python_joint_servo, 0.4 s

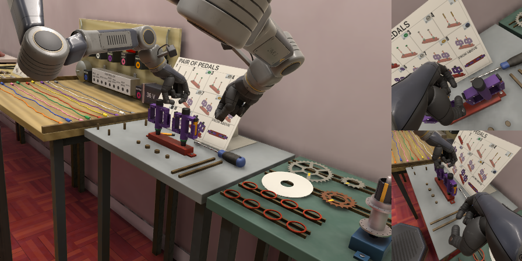R joints 93 72 -108 96 116 -60 -40, 354 -278 179, -30 36 -88, 78 63 0, 5, tips 17 33 106, 18 61 108, 7 43 74, -10 40 66, -22 39 60. L joints 89 -46 -91 97 -34 -59 -6, 468 -28 145, 1 -14 -99, -100 5 -1, 9, tips 18 -30 106, 18 -64 108, 7 -43 74, -10 -40 66, -22 -39 59. Torso joints 693. Base. Camera -272 -741 390, 73 61 -30, 66 -74 9
right.servo_j([1.616, 1.259, -1.882, 1.674, 2.027, -1.045, -0.692])
right.gripper.move(0.005)
right.move_thumb(0.017, 0.033, 0.106)
right.move_index(0.018, 0.061, 0.108)
right.move_middle(0.007, 0.043, 0.074)
right.move_ring(-0.010, 0.040, 0.066)
right.move_little(-0.022, 0.039, 0.060)
left.servo_j([1.549, -0.802, -1.591, 1.689, -0.601, -1.022, -0.102])
left.gripper.move(0.009)
left.move_thumb(0.018, -0.030, 0.106)
left.move_index(0.018, -0.064, 0.108)
left.move_middle(0.007, -0.043, 0.074)
left.move_ring(-0.010, -0.040, 0.066)
left.move_little(-0.022, -0.039, 0.059)
torso.move(0.693)
base.move(0.000, 0.000, 0.000)

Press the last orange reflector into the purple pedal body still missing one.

right.servo_j([1.615, 1.257, -1.883, 1.672, 2.026, -1.044, -0.693])
right.move_middle(0.007, 0.044, 0.074)
right.move_little(-0.021, 0.039, 0.059)
left.servo_j([1.372, -0.650, -1.501, 1.824, -0.410, -0.972, -0.102])
left.gripper.move(0.037)
left.move_thumb(0.014, -0.009, 0.118)
left.move_index(0.015, -0.089, 0.123)
left.move_ring(-0.010, -0.041, 0.066)
